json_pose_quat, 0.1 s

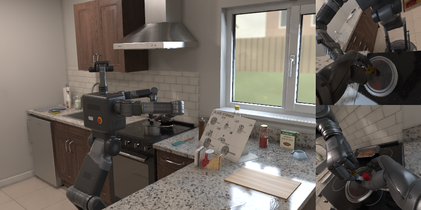R 514 -45 151, -6 88 -47, 100 7 0, 34, tips 15 22 125, 24 72 126, 7 72 125, -10 40 66, -21 39 60. L 507 17 164, 0 0 -100, 81 58 0, 18, tips 14 -29 124, 24 -63 126, 6 -63 125, -10 -43 56, -22 -42 51. Base. Camera -1311 -1638 744, 74 64 -19, 65 -76 -3
{"right": {"position": [0.514, -0.045, 0.151], "rotation": [0.376, -0.584, -0.627, -0.352], "gripper": 0.034, "thumb": [0.015, 0.022, 0.125], "index": [0.024, 0.072, 0.126], "middle": [0.007, 0.072, 0.125], "ring": [-0.010, 0.040, 0.066], "little": [-0.021, 0.039, 0.060]}, "left": {"position": [0.507, 0.017, 0.164], "rotation": [0.001, -0.458, -0.889, -0.001], "gripper": 0.018, "thumb": [0.014, -0.029, 0.124], "index": [0.024, -0.063, 0.126], "middle": [0.006, -0.063, 0.125], "ring": [-0.010, -0.043, 0.056], "little": [-0.022, -0.042, 0.051]}, "base": [0.000, 0.000, 0.000]}

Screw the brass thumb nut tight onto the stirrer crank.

{"right": {"thumb": [0.015, 0.023, 0.125], "little": [-0.021, 0.039, 0.059]}, "left": {"position": [0.507, 0.018, 0.163], "rotation": [0.001, -0.423, -0.906, -0.001], "gripper": 0.020, "index": [0.024, -0.064, 0.126], "middle": [0.006, -0.064, 0.125], "ring": [-0.010, -0.041, 0.056], "little": [-0.021, -0.041, 0.051]}}
